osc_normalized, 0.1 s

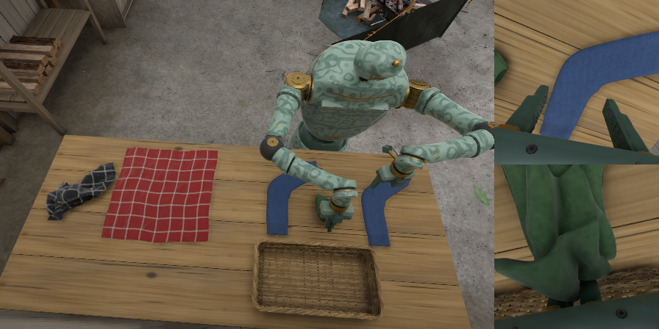R 650 -89 839, 30 -1 -96, 0 100 -1, 8. L 503 105 923, 0 0 -100, -16 99 0, 69. Base. Camera 982 -398 1900, -48 -2 -88, -7 100 1

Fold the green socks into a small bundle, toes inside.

[-0.023, 0.005, 0.031, -0.007, 0.064, 0.000, 0.89, 0.000, 0.000, 0.000, 0.000, 0.000, 0.000, -0.26, 0.000, 0.000, 0.000]
